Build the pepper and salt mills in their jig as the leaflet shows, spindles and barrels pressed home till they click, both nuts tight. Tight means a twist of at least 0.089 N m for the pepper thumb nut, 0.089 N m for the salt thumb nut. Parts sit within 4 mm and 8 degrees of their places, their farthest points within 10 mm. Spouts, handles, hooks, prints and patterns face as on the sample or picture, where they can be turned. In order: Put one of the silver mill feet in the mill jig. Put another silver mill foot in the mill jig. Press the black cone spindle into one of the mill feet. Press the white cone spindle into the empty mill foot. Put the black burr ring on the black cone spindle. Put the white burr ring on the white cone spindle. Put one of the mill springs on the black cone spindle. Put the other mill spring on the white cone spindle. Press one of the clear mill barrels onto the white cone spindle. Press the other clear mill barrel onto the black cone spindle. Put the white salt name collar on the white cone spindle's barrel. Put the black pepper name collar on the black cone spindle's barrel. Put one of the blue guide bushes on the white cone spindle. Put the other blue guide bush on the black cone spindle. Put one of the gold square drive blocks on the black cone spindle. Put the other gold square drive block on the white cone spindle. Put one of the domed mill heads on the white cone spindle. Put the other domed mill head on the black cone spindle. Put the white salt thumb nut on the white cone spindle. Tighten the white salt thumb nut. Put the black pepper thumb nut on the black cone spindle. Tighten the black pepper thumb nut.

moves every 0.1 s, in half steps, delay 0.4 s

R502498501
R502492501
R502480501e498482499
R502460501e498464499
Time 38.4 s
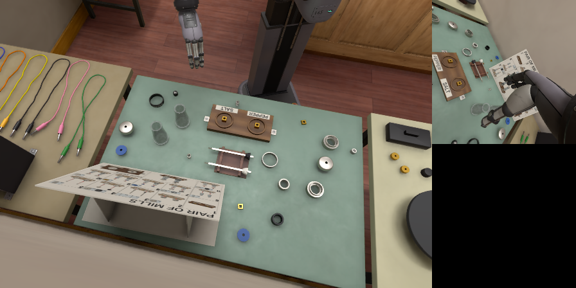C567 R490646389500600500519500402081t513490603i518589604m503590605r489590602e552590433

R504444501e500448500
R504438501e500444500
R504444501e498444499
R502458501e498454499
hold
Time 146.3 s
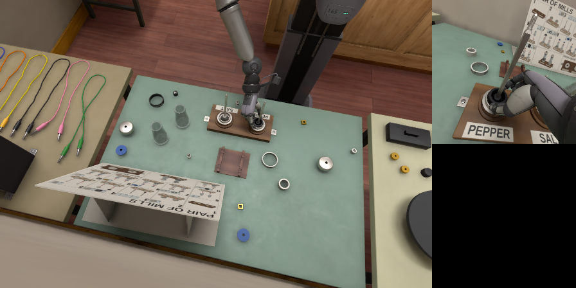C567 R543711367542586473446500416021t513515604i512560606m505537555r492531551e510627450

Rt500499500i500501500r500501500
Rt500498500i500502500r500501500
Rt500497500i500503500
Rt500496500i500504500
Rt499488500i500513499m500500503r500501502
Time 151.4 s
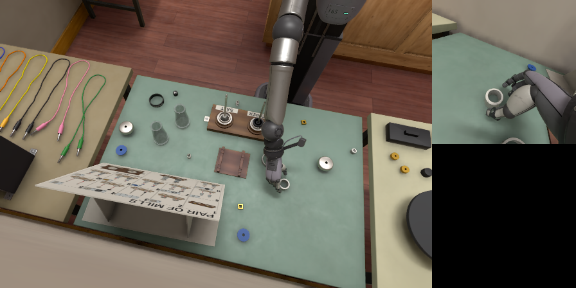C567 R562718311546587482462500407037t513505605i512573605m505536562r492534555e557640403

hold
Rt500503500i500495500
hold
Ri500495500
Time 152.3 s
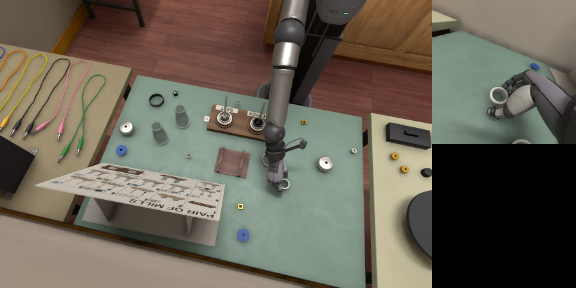C567 R564721310546587481462500407032t512508605i512568605m505536562r492534555e559643403

Rt500504500i500494500
Rt500505500i500494500
Rt500502499i500497499
Rt500507499i501494498m500500499r500500499
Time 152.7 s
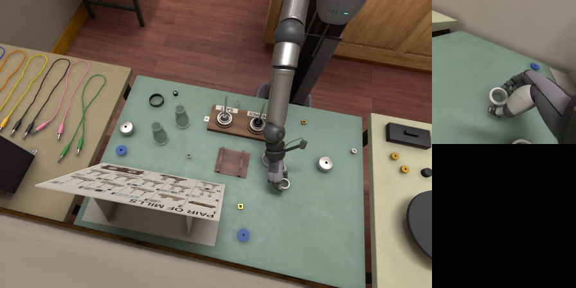C567 R564721310546587481462500407025t513511605i512562605m505536562r492534555e559643403

Rt501512498i502490497m500500497r500500497
Ri502489497
Rt501513498i501489498m500500497
Rt501512498m500500497r500500498
Rr500500498
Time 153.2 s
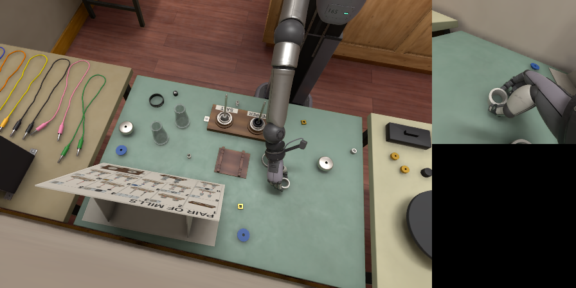C567 R564721310546587481462500407023t512513604i512559605m505536562r492534555e559643403

Rm500500497r500500498
hold
Ri502488497m500500497r500500498
Rr500498499
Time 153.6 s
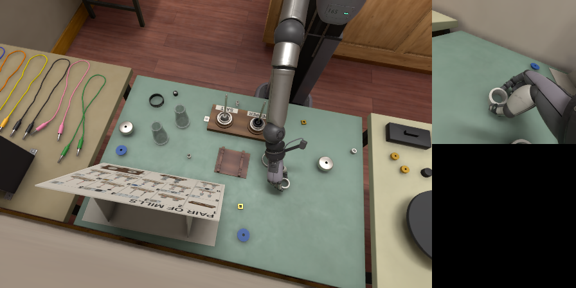C567 R564721310546587481462500407021t513514604i513559605m505536558r492534552e559643403

hold
hold
Rr500499501
Rr500499501
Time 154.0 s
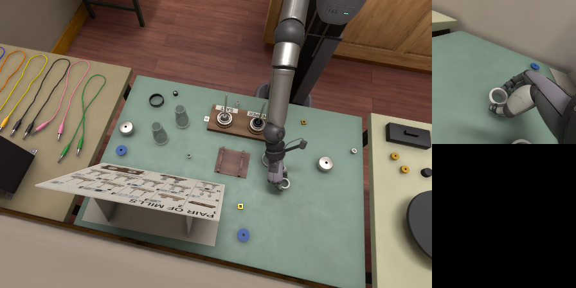C567 R564721310546587481462500407021t513514604i513559605m505537555r492534550e559643403

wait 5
R501474502
R502448507
R503414518500502500500
R505392533
R508378548500506500500
R513374560500510500500
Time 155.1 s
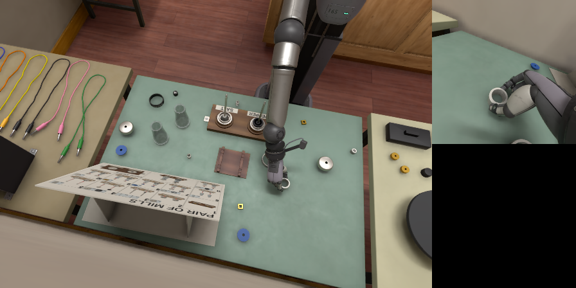C567 R564720310546587481462500407021t513514604i513559605m505536554r492531551e559643403

R516380565500512500500
R518392566500514500500
R516414557500512500500
R511436545
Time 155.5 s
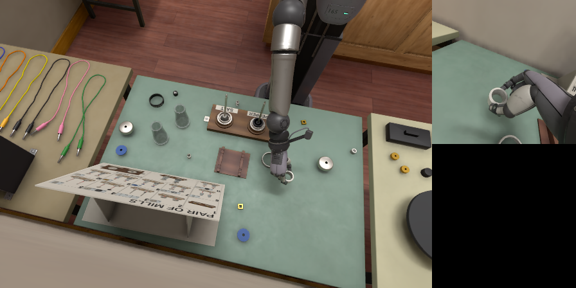C567 R564705314546587480461500408021t513514604i513559605m505536554r492531551e554625405

R508462530502504501500
R504480516
hold
hold
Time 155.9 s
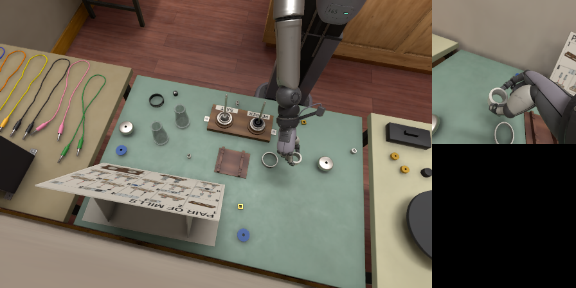C567 R566688323544587477454499411021t513514604i513559605m505536554r492531551e550605413

R504498501500500500500
hold
B499497495
B496490481
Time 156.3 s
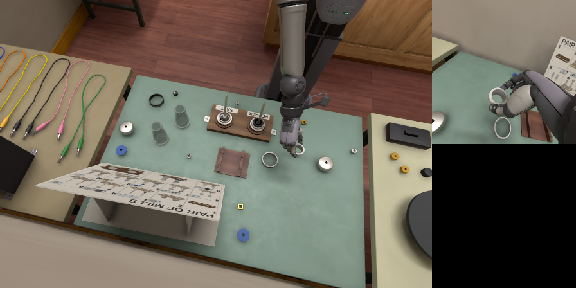C567 R567683327544587476452500412021t513514604i513559605m505536554r492531551e551599416

B492481463
B489474450
R493496508 B489473448
B491478457
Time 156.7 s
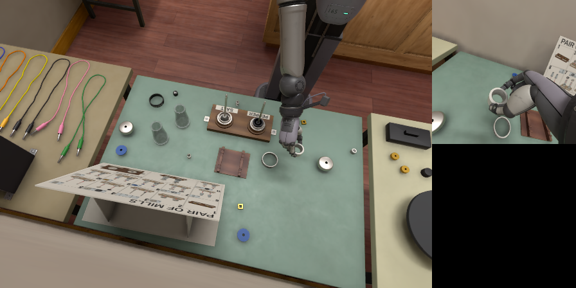C567 R565683327543587476451500413021t513514604i513559605m505536554r492531551e551599416

B495487475
B503495486
B518495480
B533490463
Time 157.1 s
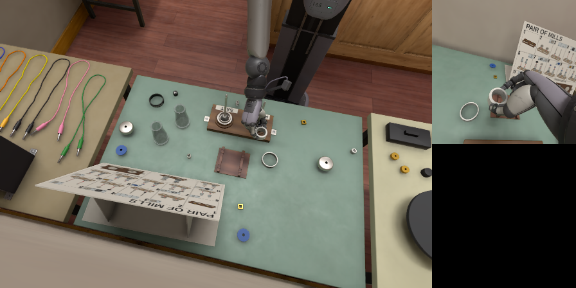C567 R535683344540587470440500420021t513514604i513559605m505536554r492531551e535599432

B543484451
B544483449
B536486458
B520492476
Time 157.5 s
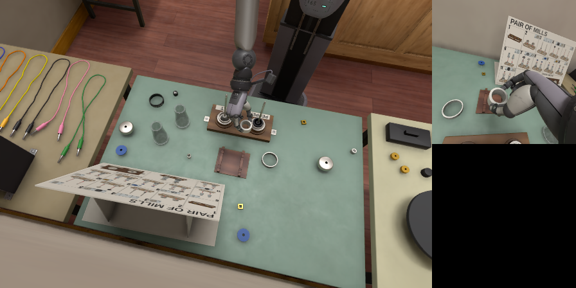C567 R524682347537587468435499424021t513514604i513559605m505536554r492531551e528599437

hold
hold
hold
hold
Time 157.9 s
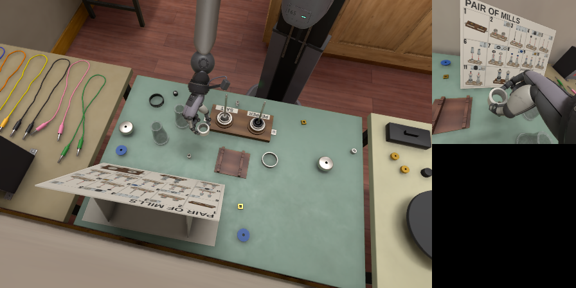C567 R490684346534587463425501433021t513514604i513559605m505536554r492531551e508599436

hold
hold
hold
R507494504
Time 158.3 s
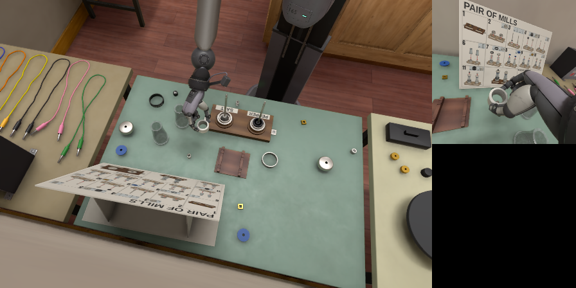C567 R492682347533587463425500433021t513514604i513559605m505536554r492531551e507599436

R512480514500502500500
R521464527500506500500
R536442546500510500500
R551428566500510500500
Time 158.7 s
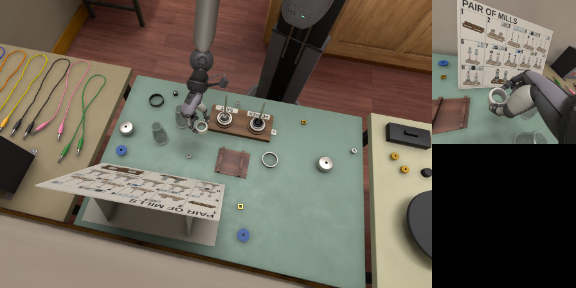C567 R491683347533587463425500433021t513514604i513559605m505536554r492531551e507599436

R564426580500510500500
R571436589
R575458592500504500500
R573478589
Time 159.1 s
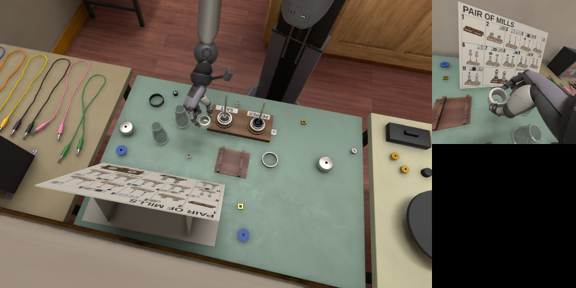C567 R495677351532587462423500436021t513514604i513559605m505536554r492531551e508594439

R563494576
R546504556
R530506532
hold
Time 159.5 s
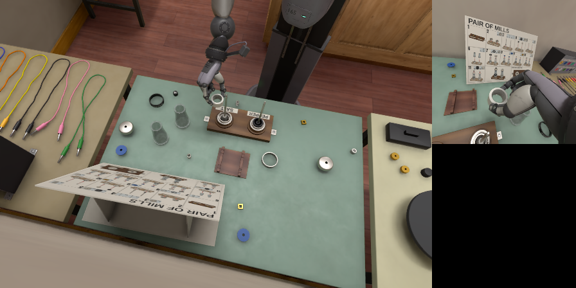C567 R505668365530587460421500439021t513514604i513559605m505536554r492531551e512582452

R507500504
hold
hold
hold
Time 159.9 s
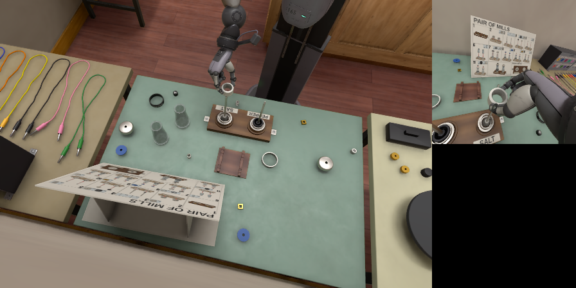C567 R512668374530587460421500439021t513514604i513559605m505536554r492531551e510580460

hold
hold
R502500499
hold
hold
R502500499
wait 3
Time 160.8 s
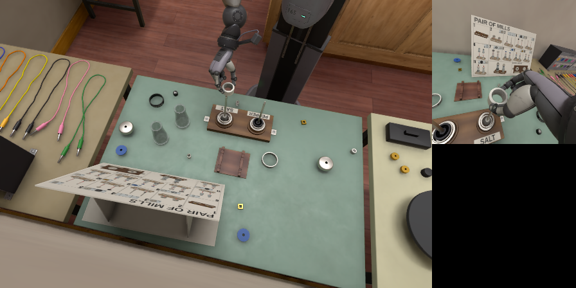C567 R513669374530587461421500439021t513514604i513559605m505536554r492531551e510580460

R498504499
R496512499
R496516499
R499518498
R502520499
R502524499
R504532501
